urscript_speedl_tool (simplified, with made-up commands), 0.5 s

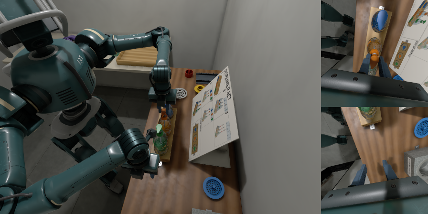R -85 571 196, 0 100 0, 98 0 -19, 46. L -16 575 475, 0 100 1, 98 0 -20, 24. Base. Camera 1624, -4 76 65, 100 5 0

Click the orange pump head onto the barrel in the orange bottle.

right: speedl(in_tool([0.000, 0.000, 0.000, 0.00, 0.00, 0.00]), a=5)
right: rq_move(148)
left: speedl(in_tool([-0.001, 0.001, 0.004, 0.00, 0.00, -0.02]), a=5)
left: rq_move(254)
set_base([0.000, 0.000, 0.000])
